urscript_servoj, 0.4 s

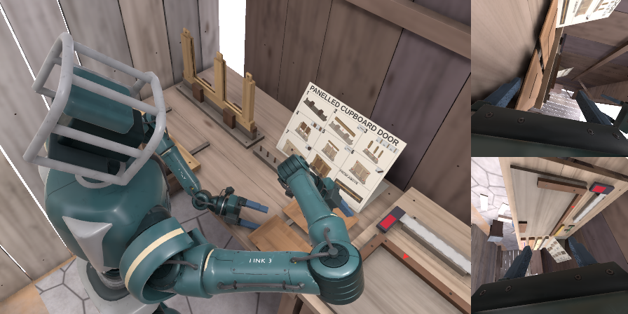R joints 117 47 -121 118 -116 102 -53, 472 -329 330, 35 -64 -68, 88 48 0, 73. L joints 50 23 -111 87 -78 -38 46, 434 -72 68, 59 -80 -13, 7 -10 99, 110. Torso joints 487. Base. Camera -57 -563 1170, 40 52 -75, 80 -61 1
servoj([2.0478, 0.8282, -2.1065, 2.0515, -2.0184, 1.7718, -0.9310]) # right
rq_move(86) # right
servoj([0.8721, 0.4087, -1.9362, 1.5166, -1.3530, -0.6645, 0.8094]) # left
rq_move(0) # left
set_torso([0.487])
set_base([0.000, 0.000, 0.0000])

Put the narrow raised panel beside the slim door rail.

servoj([0.8759, 0.3306, -1.9089, 1.4296, -1.3352, -0.6312, 0.8219]) # left
set_base([0.000, 0.000, 0.0001])
